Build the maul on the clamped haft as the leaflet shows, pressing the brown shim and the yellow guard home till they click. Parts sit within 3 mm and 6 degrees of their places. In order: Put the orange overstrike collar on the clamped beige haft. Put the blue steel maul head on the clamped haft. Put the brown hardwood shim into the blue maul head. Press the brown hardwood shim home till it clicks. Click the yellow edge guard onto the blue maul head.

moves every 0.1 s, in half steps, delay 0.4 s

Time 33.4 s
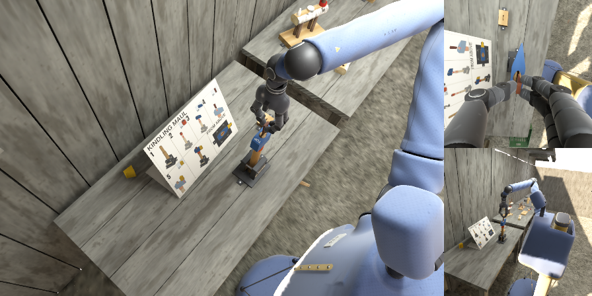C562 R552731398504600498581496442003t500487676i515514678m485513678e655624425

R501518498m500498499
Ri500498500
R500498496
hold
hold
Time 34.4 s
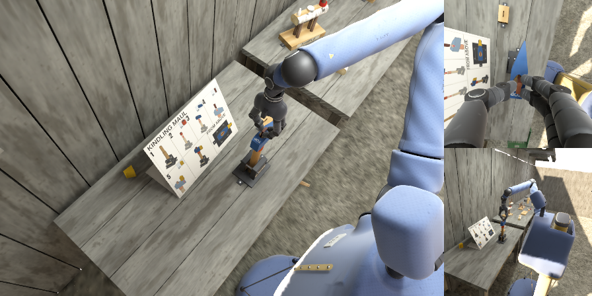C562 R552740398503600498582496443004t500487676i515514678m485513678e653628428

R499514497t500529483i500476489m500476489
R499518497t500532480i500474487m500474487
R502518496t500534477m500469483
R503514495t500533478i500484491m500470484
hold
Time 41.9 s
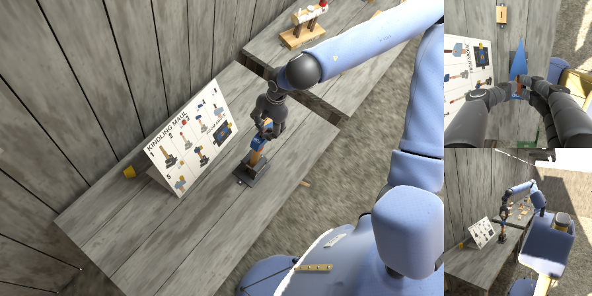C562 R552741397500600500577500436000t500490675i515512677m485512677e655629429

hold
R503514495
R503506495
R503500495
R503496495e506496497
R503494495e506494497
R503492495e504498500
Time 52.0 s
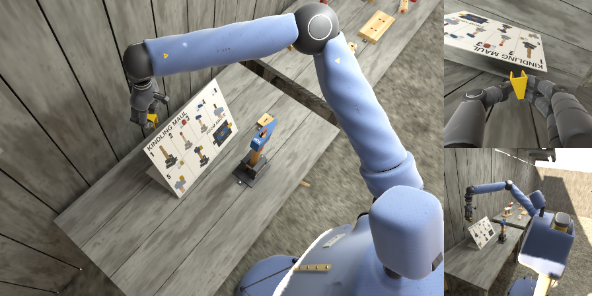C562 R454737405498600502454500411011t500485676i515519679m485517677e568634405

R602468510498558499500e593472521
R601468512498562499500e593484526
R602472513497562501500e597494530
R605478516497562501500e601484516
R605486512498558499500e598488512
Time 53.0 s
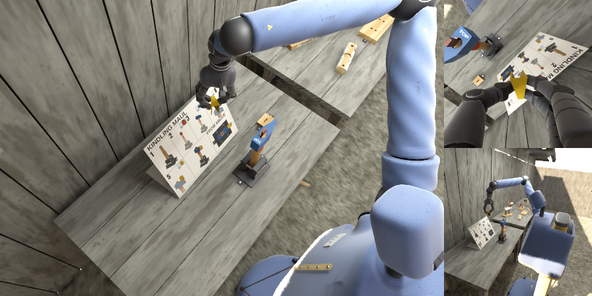C562 R510722413496600503400496496011t500484676i515519679m485517677e623620420

R603518495498538499500
R603520495498536499500e598538517
R594520494498530499500e590534510
R581520494500524500500e578534508
R560518494500516500500
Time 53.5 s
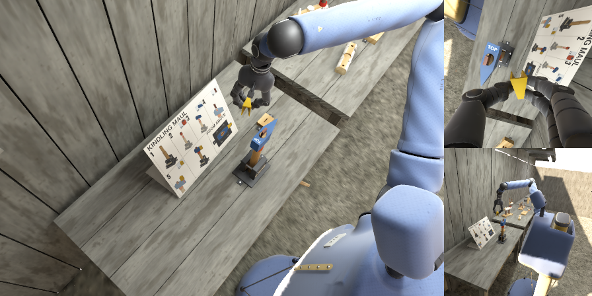C562 R539725414496600503408495539011t500484676i515519679m485517677e651626427

R540514494499510497500
R518506496499506497500
R505500496
hold
hold
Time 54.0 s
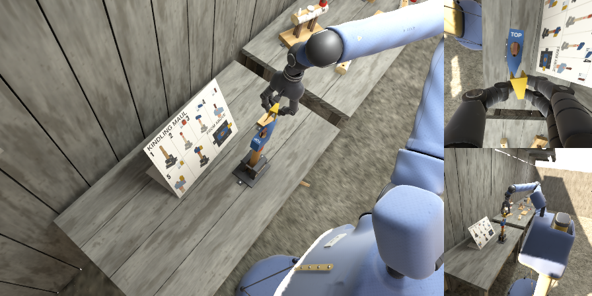C562 R562731413495600503421494561011t500484676i515519679m485517677e674636430

R501498498
hold
R499500497500504500500t500536479
R500504496501514503500
R501508494501522503500
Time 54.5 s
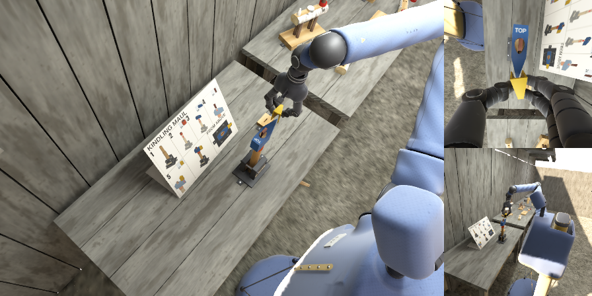C562 R565732413496600503423495563011t500484676i515519679m485517677e676637430

R501508494501522503500
R498504495501516503500
hold
R500498496
hold
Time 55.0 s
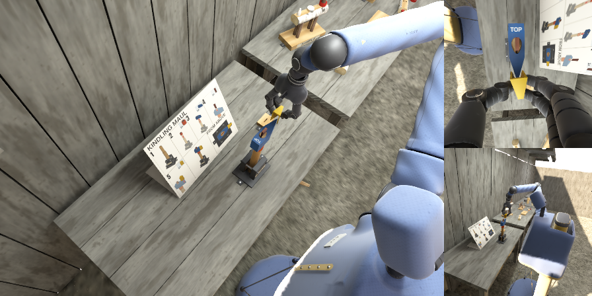C562 R565734413495600504430494572011t500484676i515519679m485517677e676638431

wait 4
Ri500462480
hold
hold
R500506496500502500500
R500516496e501506503
R499520497e500508504
R499522497
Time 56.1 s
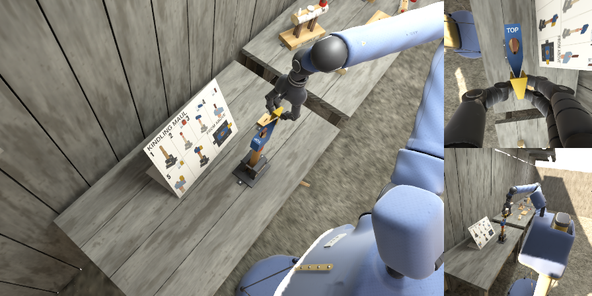C562 R565735412494600504434493575011t500484676i515519678m485517677e677639432

R502532496
R500540496
R499538497
R499532497
R500518496
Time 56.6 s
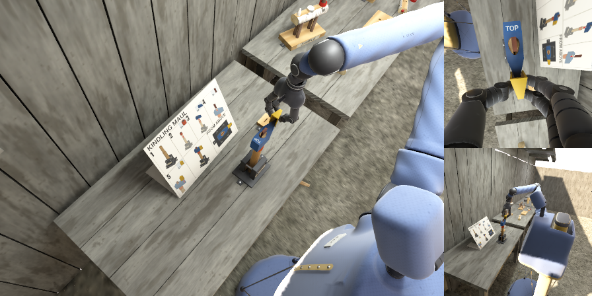C562 R565739412494600504435493575011t500484676i515519678m485517677e676640433

hold
hold
R500500496
R499506497
R499512497e499504502
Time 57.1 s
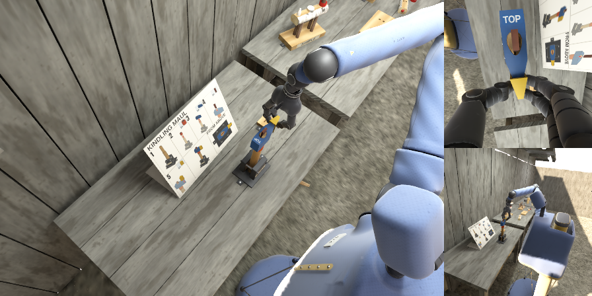C562 R565749412494600504435493575011t500484676i515519678m485517677e674644436

R499514497e499504502
R500518496t500535480m500470484e499512506
R501522498
R501524498t500538477i500465484m500471486
R499526497
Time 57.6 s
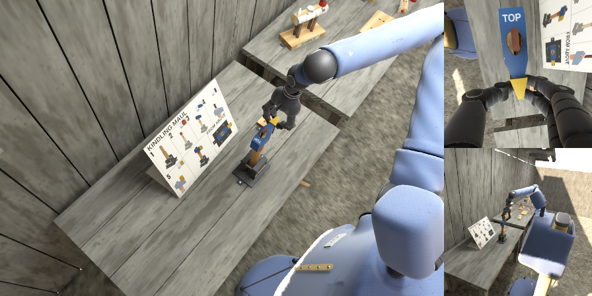C562 R565750412494600504435493575011t500484676i515519678m485517677e674644436

R499526497
hold
R499516497
R499506497
R499498497
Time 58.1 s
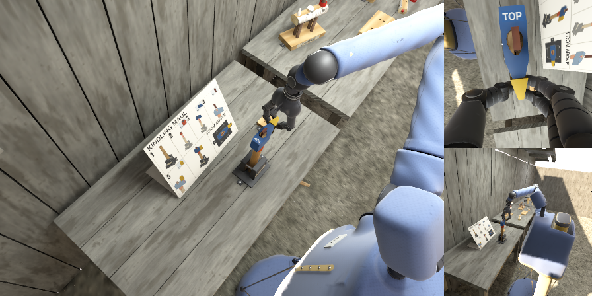C562 R565751412493600504435492575011t500485675i515520678m485518677e674645437

R500492496
R500490496
R500490496501500498500
hold
R499492497
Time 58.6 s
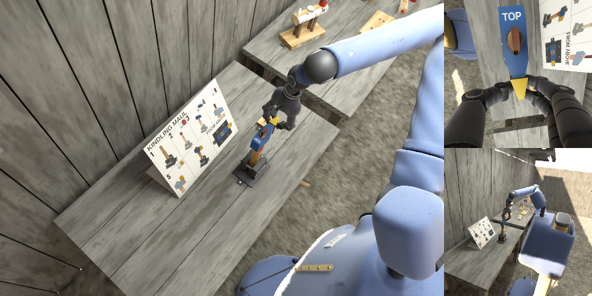C562 R565750412494600504435493575011t500485675i515520678m485518677e674645437

hold
hold
R500492496
hold
R499492497
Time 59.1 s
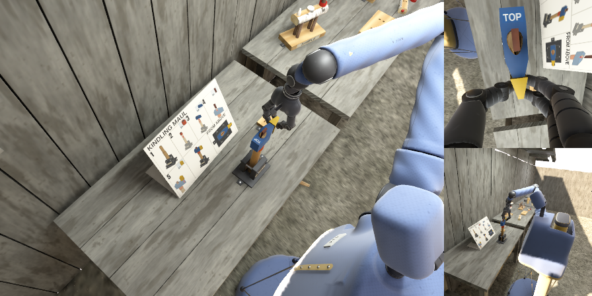C562 R565750412495600504434493575011t500485675i515520679m485518677e673644436

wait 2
R500486496
R500480496
R499480497
hold
R502506496
R501522498
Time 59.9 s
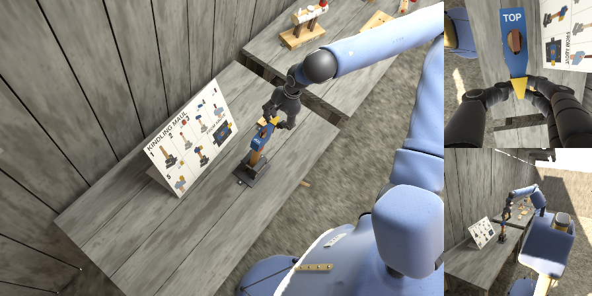C562 R565749412495600504434493575011t500485676i515520679m485517677e673644436

R501526498e499512506
R499520497
R500520496
R500528496
R499530497
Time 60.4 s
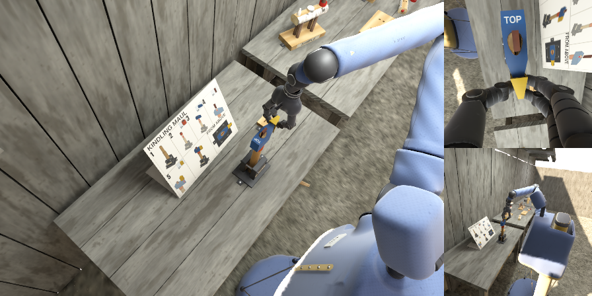C562 R565749412495600504434493575011t500485675i515520679m485517677e673644436

R499532497
R499532497
R499530497
R499520497
R499508497
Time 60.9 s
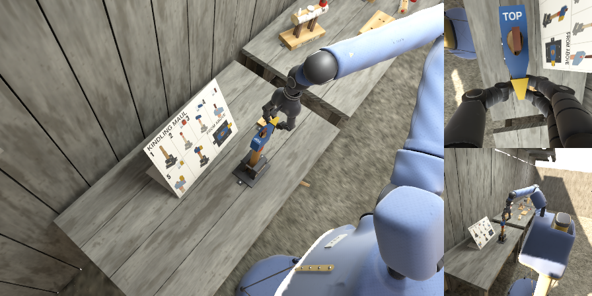C562 R565751412493600505435492575011t500486675i515520678m485518677e674645437

R499498497
R500492496
R500490496
R500490496
R500492496
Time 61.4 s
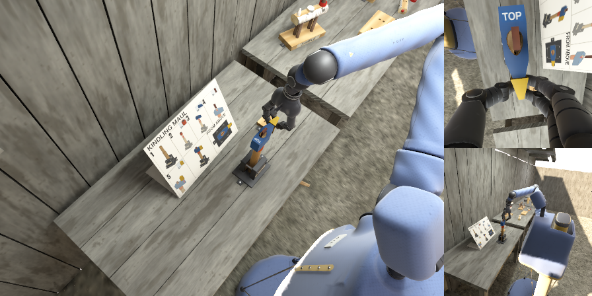C562 R565750412494600504434493575011t500486675i515520678m485518677e674646437

hold
hold
R499492497
hold
R499492497
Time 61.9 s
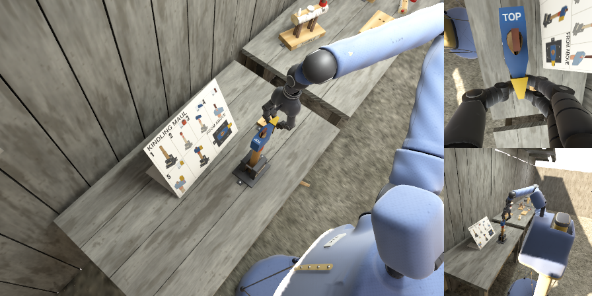C562 R565750412495600504434493575011t500485675i515520679m485518677e673645437

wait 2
R500496496t500529484i500472488m500477490
R500500496t500511496i500490497m500492498
Rt500499500i500501500m500501500
R499494497t500498500i500502500m500502500e505500498
R499482497t500497499i500503499m500503499e508494493
R500464496t500497499i500503499m500504499e512490491
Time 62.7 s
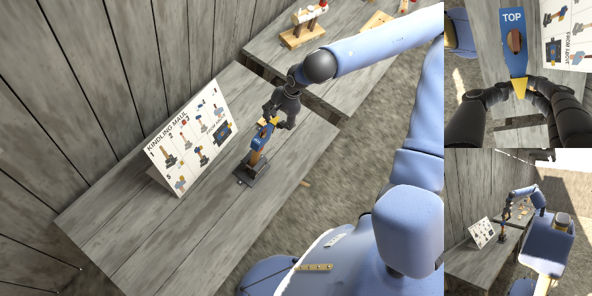C562 R565749412495600505434493575011t500485675i515520679m485518677e673645436

R500444496t500486500i500510499m500512500e517486486
R499432497t500477501i500517500m500520501e517480482
R499426497t500480501i500516500e515476481
R499424497e513476480
R499426497e511474479
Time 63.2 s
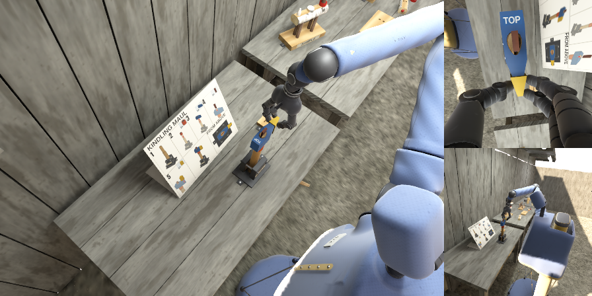C562 R565746412495600504435493575019t500480675i515524679m485521677e674642435

R500432496e510464469
R500444496e511456463
R500462496e508470473
R499480497
hold
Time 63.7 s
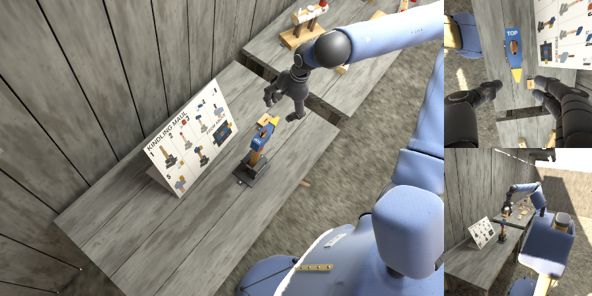C562 R565727412494600504435493575061t500457676i515541678m485541678e677635429

hold
hold
hold
hold
hold
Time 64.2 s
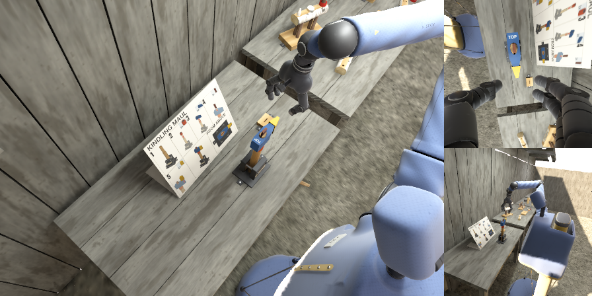C562 R565719412495600504435493575062t500457676i515542678m485541678e679628423

hold
hold
hold
hold
hold
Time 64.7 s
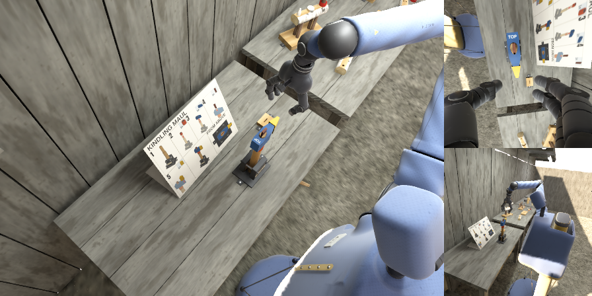C562 R565719412495600504435493575062t500457676i515542678m485541678e679628423

hold
hold
hold
hold
hold
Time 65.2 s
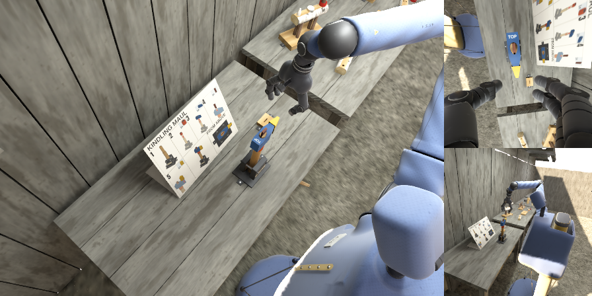C562 R565719412495600504435493575062t500457676i515542678m485541678e679628423

done
